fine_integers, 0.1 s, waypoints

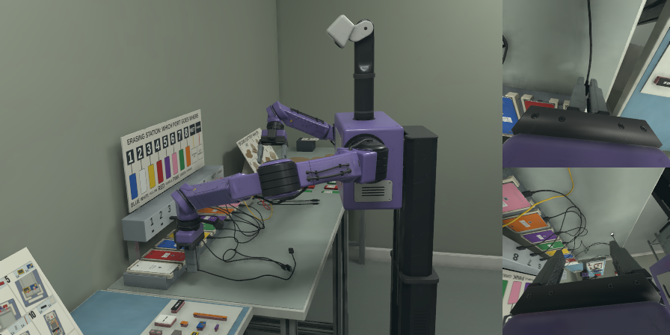R 361 -330 241, 12 56 -82, -98 21 0, 84. L 572 239 62, -2 -1 -100, 21 98 -1, 11. Base. Camera 261 1574 691, 9 -97 -24, -100 -8 -5
36139,-32999,24088,-16504,20349,5151,8380,57226,23906,6178,-3303,-31091,130,1075,0,0,0

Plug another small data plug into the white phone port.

36131,-33054,24161,-16397,20445,5107,8380,59484,23289,5178,-3277,-31203,127,14,5,-1,2
